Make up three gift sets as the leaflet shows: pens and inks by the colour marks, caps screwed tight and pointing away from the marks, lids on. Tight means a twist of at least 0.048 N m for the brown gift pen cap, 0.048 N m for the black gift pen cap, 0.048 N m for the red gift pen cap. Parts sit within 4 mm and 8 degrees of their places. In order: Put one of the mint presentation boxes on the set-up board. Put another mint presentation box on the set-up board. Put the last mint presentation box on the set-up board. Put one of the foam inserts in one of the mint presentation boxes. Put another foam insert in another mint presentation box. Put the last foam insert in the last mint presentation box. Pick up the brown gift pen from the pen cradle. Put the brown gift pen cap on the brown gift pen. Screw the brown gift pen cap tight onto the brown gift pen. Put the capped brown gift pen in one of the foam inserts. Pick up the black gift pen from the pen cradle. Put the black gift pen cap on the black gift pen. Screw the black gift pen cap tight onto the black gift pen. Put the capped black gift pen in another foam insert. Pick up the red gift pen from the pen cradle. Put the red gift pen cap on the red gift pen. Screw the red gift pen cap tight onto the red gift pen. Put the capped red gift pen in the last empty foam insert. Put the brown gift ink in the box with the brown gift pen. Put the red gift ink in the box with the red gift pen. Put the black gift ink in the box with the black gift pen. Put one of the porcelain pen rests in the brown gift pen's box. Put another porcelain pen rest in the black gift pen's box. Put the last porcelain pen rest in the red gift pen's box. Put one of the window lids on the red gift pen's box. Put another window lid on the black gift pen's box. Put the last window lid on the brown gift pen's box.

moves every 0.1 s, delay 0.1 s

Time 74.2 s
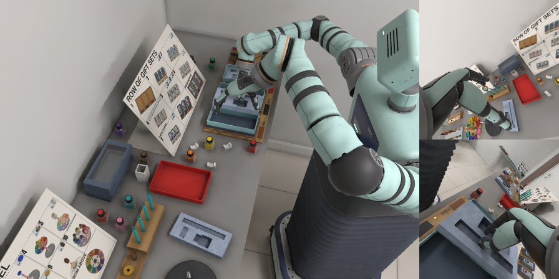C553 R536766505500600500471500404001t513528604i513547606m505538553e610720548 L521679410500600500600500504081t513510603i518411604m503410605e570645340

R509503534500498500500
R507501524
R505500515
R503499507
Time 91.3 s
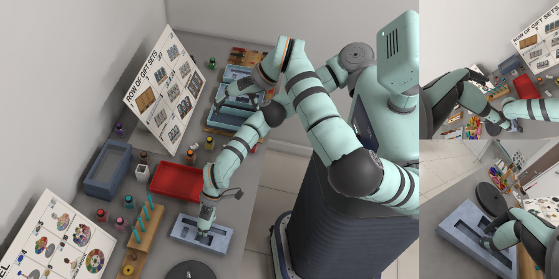C553 R502779372500600500458500409001t513529604i515548605m506537554e555730450 L521679409500600500600500504081t513510603i518411604m503410605e570645340

R510471534m500501499
R512470543500498499500
R513472548500497499500
R514476551
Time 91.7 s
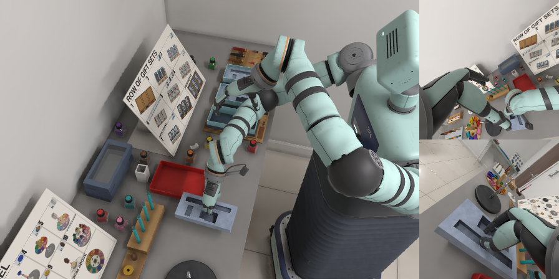C553 R506768387499600500460499409001t513529604i515548605m506538553e551732469 L521679409500600500600500504081t513510603i518411604m503410605e570645340

R514480552500498499500
R514482552500497499500t503514495i501485493
R514485553501497499500
R514487554501497499500
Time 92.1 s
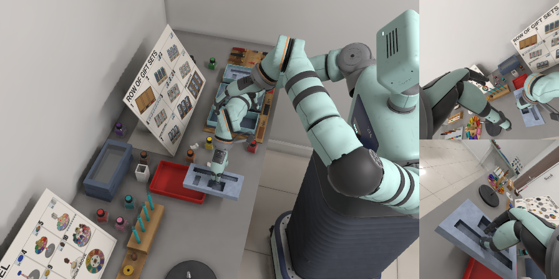C553 R512759410499600499462499407001t513529604i514548605m506538553e553732492 L521679409500600500600500504081t513510603i518411604m503410605e570645340

R515490554
R515492554501498498500
R515494555501497498500
R514497555500497499500
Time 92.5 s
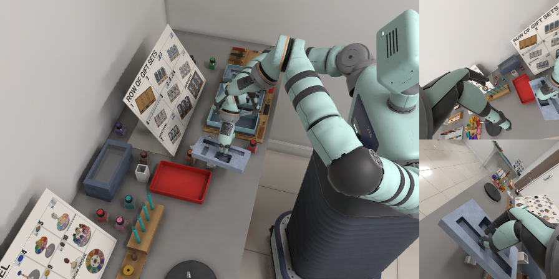C553 R518756434499600500466499406001t514529604i513548605m506538553e561729514 L521679410500600500600500504081t513510603i518411604m503410605e570645340

R514500555500498499500
R515502554501498499500e535494535
R515505554501497499500
R514508553
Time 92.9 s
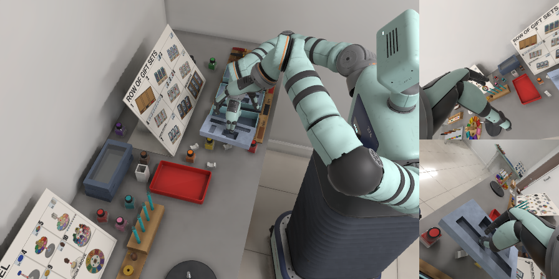C553 R525757458499600500469499405001t514529604i513548605m506538553e576725531 L521679410500600500600500504081t513510603i518411604m503410605e570645340

R513511549500498499500
R512514544500498500500
R510516537501498500500
R508515530
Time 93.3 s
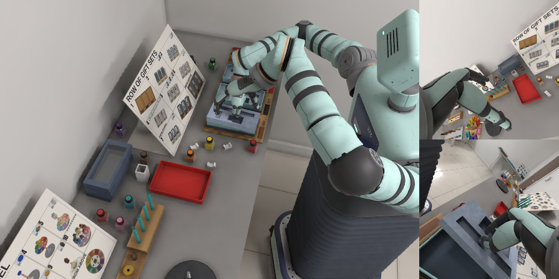C553 R530764480499600499472499404001t514529604i513548605m506538553e595722543 L522679410500600500600500504081t513510603i518411604m503410605e570645340

R506512522
R504507513
R502502505
hold
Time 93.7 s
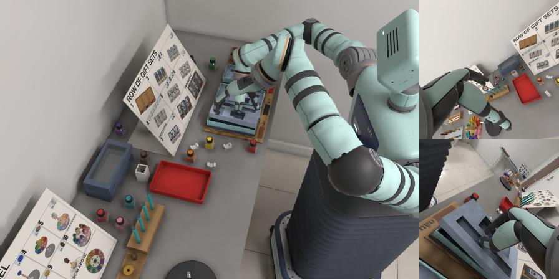C553 R532768487500600500473500404001t514529604i513548605m506538553e600722545 L521679410500600500600500504081t513510603i518411604m503410605e570645340

hold
hold
R502498500500499500500
hold
R500499499499499501500
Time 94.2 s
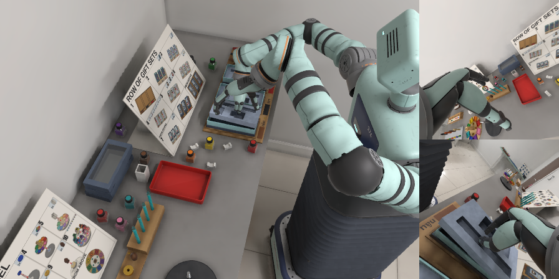C553 R532768487500600500473500404001t514529604i513548605m506538553e600722545 L521679410500600500600500504081t513510603i518411604m503410605e570645340

R499499499498498502500
R498498499497497503500t500515495
R498498498496497504500
R498499498496497505500
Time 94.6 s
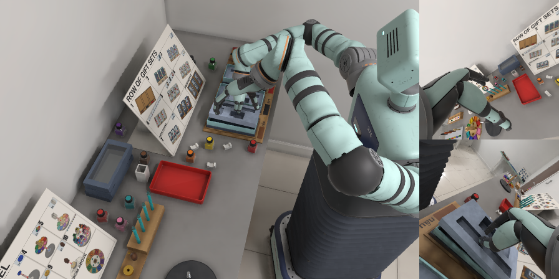C553 R531768487497600497476496403001t514529604i513548605m506538553e600723545 L521679410500600500600500504081t513510603i518411604m503410605e570645340

R499499499496497504500
R499500499
R500501499499499501500
R501502499
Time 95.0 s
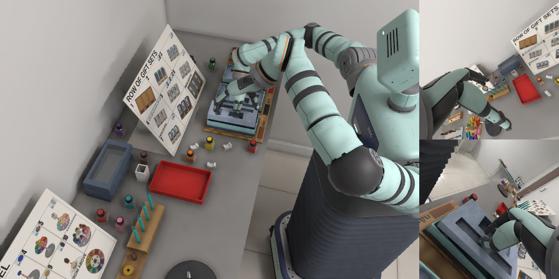C553 R530768487493599491480490403001t513529604i513548605m506538553e601726544 L521679410500600500600500504081t513510603i518411604m503410605e570645340

R502502499
R503501499
R503500499
R503499499
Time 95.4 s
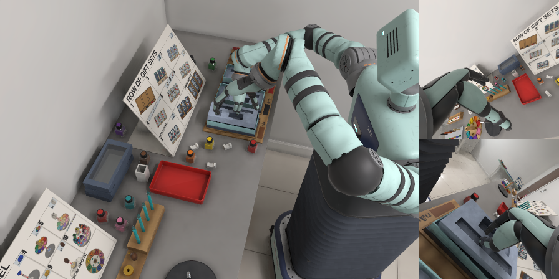C553 R530770487492599491481489402001t513529604i513548605m506538553e602727544 L521679410500600500600500504081t513510603i518411604m503410605e570645340

R503500499500500499500
R501501499499500497500
R500501500499500497500
R500500502
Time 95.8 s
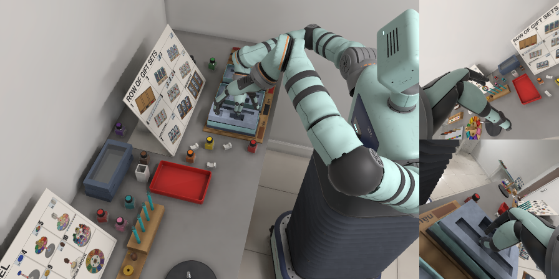C553 R531771487495599490480489403001t513529604i513548605m506538553e601727543 L521679410500600500600500504081t513510603i518411604m503410605e570645340

R501499503
R501500501502500499500
R501501500505500499500
R501502499506500499500
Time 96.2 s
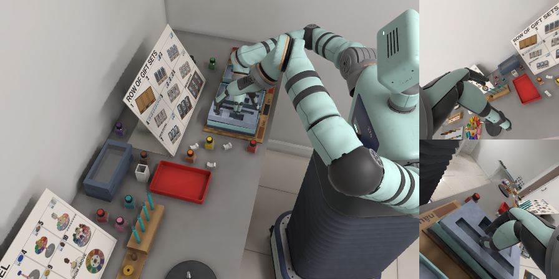C553 R531771487496599491480490403001t513530604i513549605m506538553e601727543 L521679410500600500600500504081t513510603i518411604m503410605e570645340

R500503498506500498500
R500505498505499498500
R501506498504499499500
R501507498
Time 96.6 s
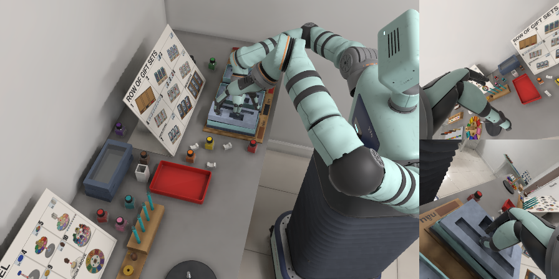C553 R531771487498600499480498402001t513529604i513548604m506538553e598725543 L522679410500600500600500504081t513510603i518411604m503410605e570645340

hold
hold
R501504499
R501501499
R501497499
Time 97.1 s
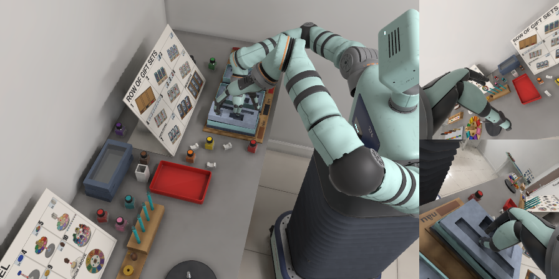C553 R531771487499600501481500402001t513529604i514548604m506538553e597725543 L522679410500600500600500504081t513510603i518411604m503410605e570645340

R501492499
R501490499
R502491499
hold
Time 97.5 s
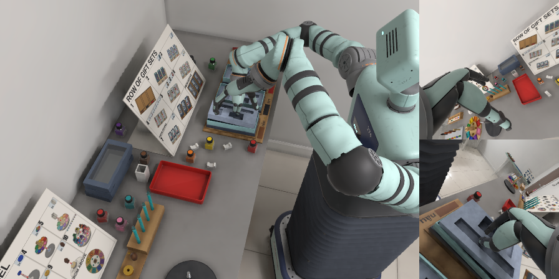C553 R530769487499600500481500402001t514528604i514548604m506538553e597723544 L521679410500600500600500504081t513510603i518411604m503410605e570645340

hold
hold
hold
hold
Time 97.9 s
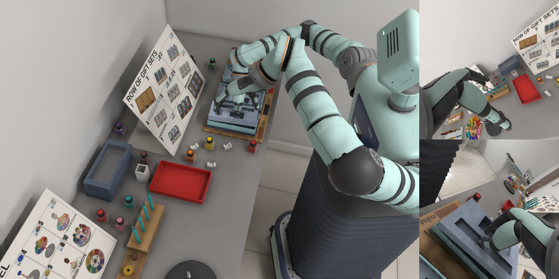C553 R531768487499600500481500402001t513529604i514548604m506538553e597723544 L521679410500600500600500504081t513510603i518411604m503410605e570645340

R501498498
R500498498
R500498498
hold
